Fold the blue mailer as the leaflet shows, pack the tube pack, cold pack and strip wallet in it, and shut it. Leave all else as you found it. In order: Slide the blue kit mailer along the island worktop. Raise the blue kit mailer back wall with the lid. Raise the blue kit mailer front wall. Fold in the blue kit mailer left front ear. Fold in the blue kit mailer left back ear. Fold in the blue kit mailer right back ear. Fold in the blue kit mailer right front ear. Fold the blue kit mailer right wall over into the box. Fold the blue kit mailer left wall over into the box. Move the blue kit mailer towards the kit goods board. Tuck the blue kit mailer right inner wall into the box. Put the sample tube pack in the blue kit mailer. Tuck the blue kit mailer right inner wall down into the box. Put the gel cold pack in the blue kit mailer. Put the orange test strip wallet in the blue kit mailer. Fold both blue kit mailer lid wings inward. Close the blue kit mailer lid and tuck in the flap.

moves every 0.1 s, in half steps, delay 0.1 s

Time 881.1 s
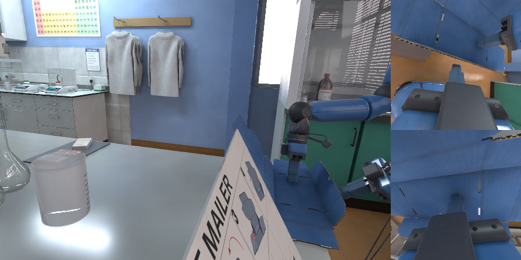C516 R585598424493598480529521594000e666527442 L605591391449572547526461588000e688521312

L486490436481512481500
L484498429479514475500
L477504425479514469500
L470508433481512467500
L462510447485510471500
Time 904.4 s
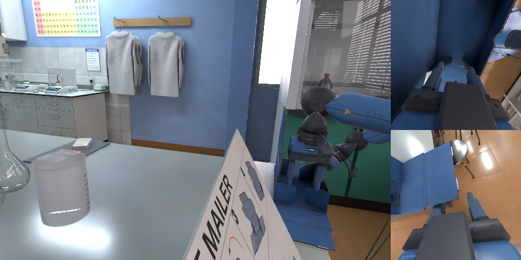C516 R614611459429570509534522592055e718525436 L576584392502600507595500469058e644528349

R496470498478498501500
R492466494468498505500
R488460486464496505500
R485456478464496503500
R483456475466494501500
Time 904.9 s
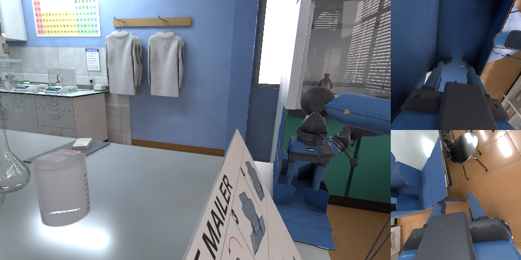C516 R613600457427567487530548582054e717524428 L575584392502600507595500470059e644528349

R481456471470492499500
R479454469480492495500
R479454469488492488500
R479458469501490482500
R477458471513490478500
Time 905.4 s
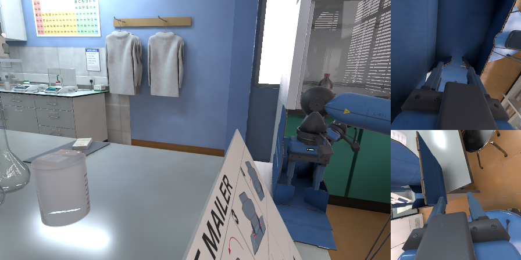C516 R609587448434569472528558577054e716524431 L575584391502600507595500470059e644528349

R477464471517490477500
R475472471515492479500
R471482469509494480500
R469492469503494482500
R467504463497492482500
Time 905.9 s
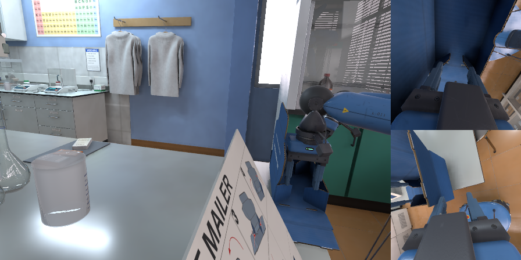C516 R605580443448582477531543585051e714526439 L574584391501600505596501471062e643528350

R462514457495490480500
R460522455497490482500
R466530457497492484500
R471530465502494490500
R479530465506494492500
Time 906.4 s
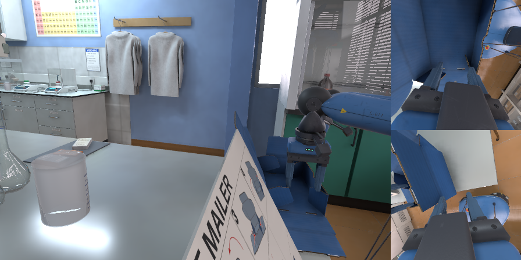C516 R597585436461588474533540586049e700529443 L575584390505600503595496468062e642527350

R487530468516494487500
R493532476525494483500
R494528494531496483494
R500522504531498483486
R504522508533500483500
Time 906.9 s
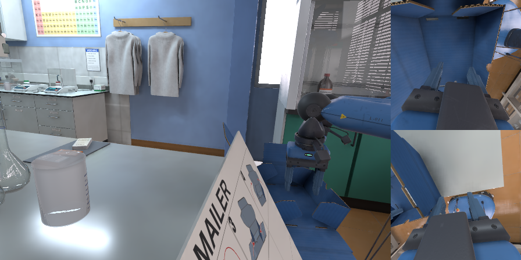C516 R596592432475597494534515593054e690530444 L575588391504600506595498469061e644528349

R504522508531500483500
R502520504527500483500
R500514502522500487500
R498508500512500494500
hold
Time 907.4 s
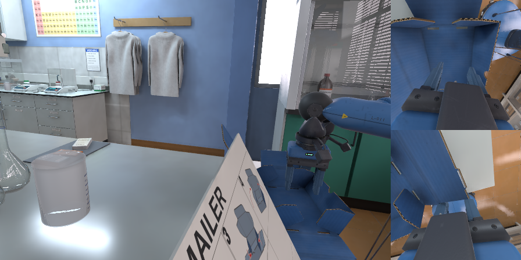C516 R596596434487598516534490593040e681529442 L575587391503600506595499470061e644528349

hold
hold
hold
hold
R504500500
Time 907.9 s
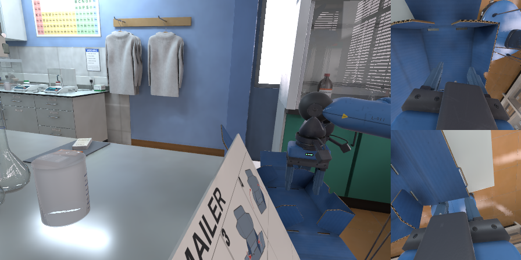C516 R596596434487598516534490593040e681529442 L575587391503600506595499470061e644528349

R506500500
hold
hold
hold
L500484500
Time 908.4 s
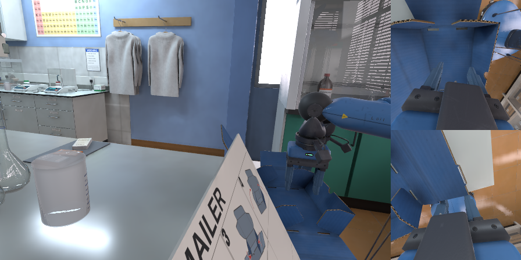C516 R597596434487598516534490593040e682529443 L575587391503600506595499470061e644528349

R502498500 L500466498500498500480
R506486500 L498446492500488500500
R514470498500498498496 L497438484500474500500
R524450493502492498500 L495456476498458498500
R528436487504482500500 L495484470498446498500
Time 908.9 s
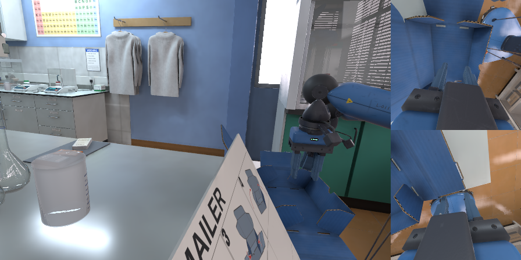C516 R600589433487598516531489594040e685530443 L574575388502600506599499488041e644528349

R517450479508466502500 L493496466498442498500
R505476472512450500500 L493500466498442498500
R497488468512444500500 L493500466496442498500
R495490468512442500500 L491500466496440498500
R497492468512442500500 L491498466498440500500
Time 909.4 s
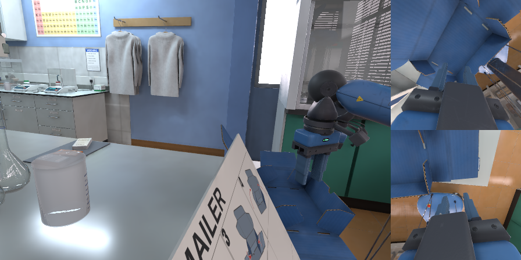C516 R601581425479596518487479597036e688530444 L572574379501600504590498544041e645528346

R499494468512442500500 L493498468498442500500
R499492468512442502500 L495500466496442498500
R497492468512444502500 L495500466496442498500
R495492468512444500500 L493500466498442500500
R495492468512442500500 L493500466498442500500
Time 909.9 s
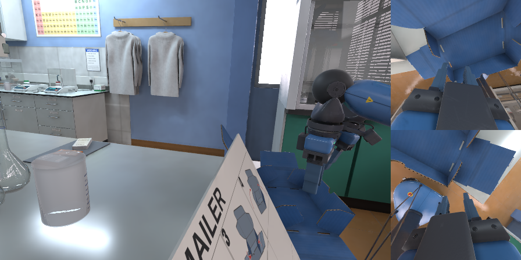C516 R601579417471594516443470577036e689530444 L570574370499600502557498582041e646528345

R497492468512442500500 L493500466498442498500
R499492468512442500500 L493498470498444498500
R497492468512444502500 L495498476498458498500
R495494466510444502500 L497500484498474500500
R490502452508452500500 L498500494498486500500
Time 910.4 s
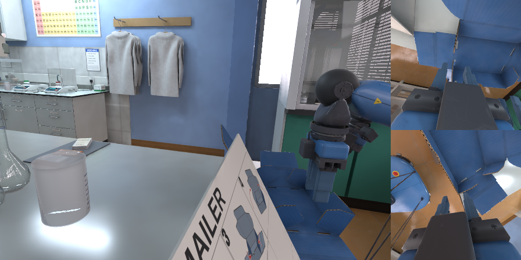C516 R600577409464593509413463532036e689530444 L568574362500600500513500599041e645528344

R486510442508462500500
R486514448504478500500 L500500500
R489512462
R493506480
R500502494
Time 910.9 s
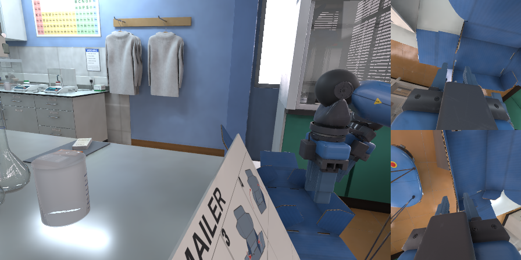C516 R596580396463593504408463508036e683529440 L568574362500600500509500600041e645528344

hold
hold
hold
hold
L500498498
L502496498
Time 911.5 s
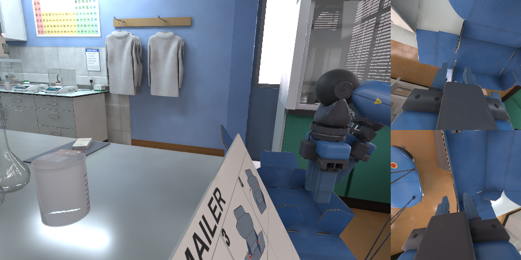C516 R596580396463593504408463509036e683529440 L568574362500600500509500600041e645528344

hold
L502500500
hold
hold
R494514500
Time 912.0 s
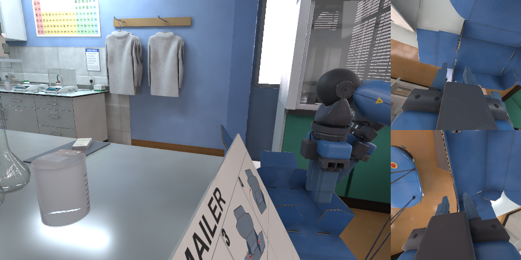C516 R596580396463593504408463509036e683529440 L569574362500600500509500600041e645528344

R488528500
R486538502
R484542503
R484538503
R488530500
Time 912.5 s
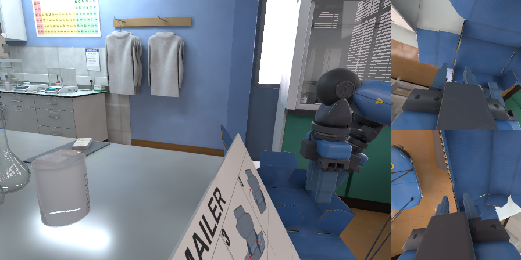C516 R593589397463593504408463509036e681529439 L569574362500600500509500600041e645528344

R494516500500500500500
hold
hold
R502500500500500500464
hold
R500500500
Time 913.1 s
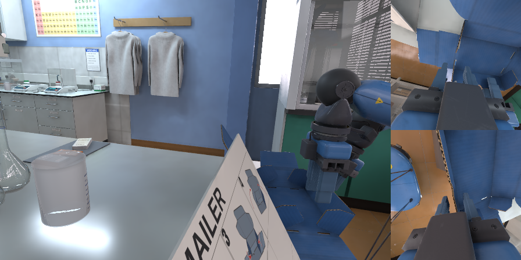C516 R591592397463593504408463509028e680529438 L569574362500600500509500600041e645528344

hold
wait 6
R500498500
hold
R500498500
hold
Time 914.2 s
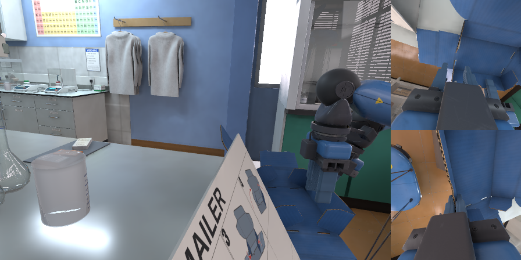C516 R591592397463593504408463509007e680529438 L569574362500600500509500600041e645528344

hold
R506500512500504500500 L502500510500502500500
R515500527500506500500 L505502522500504500500
R521500539500508500500 L509504540500508500500
R524500545500510500500 L514504556500510500500
R524500547500510500500 L516506567500512500500
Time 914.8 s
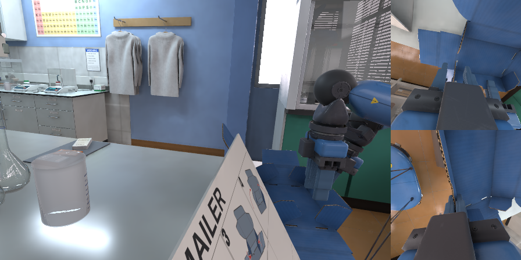C516 R594592402463593505408463512007e683529441 L570574366500600500513500599041e646528345

R524500547500510500500 L516508571500514500500
R526500547500512498500 L516508569502514500500
R526500545500510498500 L514506562502512500500
R521500539500508500500 L510504544500508500500
R515500531500508500500 L505502528500504500500
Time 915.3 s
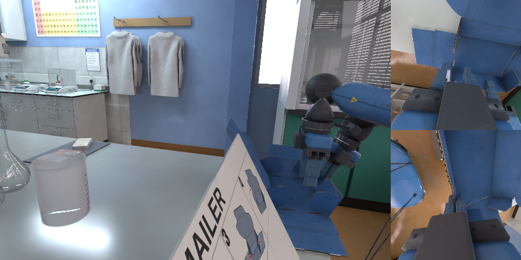C516 R601592415465593509409464521007e693530446 L574576385500600500525500597041e645528348

R509500518 L502500512
hold
hold
hold
L500516500
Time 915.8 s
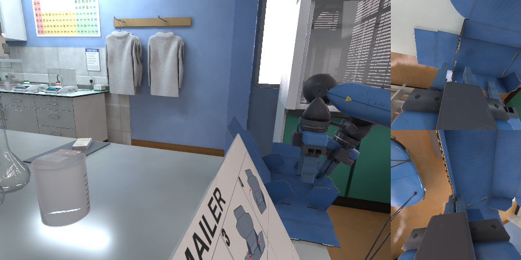C516 R603592419465593510410463525007e696529447 L575577388500600500526500596041e644528349

L500534502500502500500
L500554502
L500566500
L500566500502500500500
L500558500
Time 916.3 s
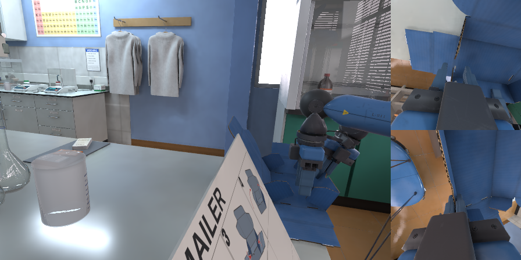C516 R603592419465593510410463525007e696529447 L575588389500600499527500596041e644528349

L500540500
R500500500500500500527 L500524500
L500516500
L500514500
L500514500
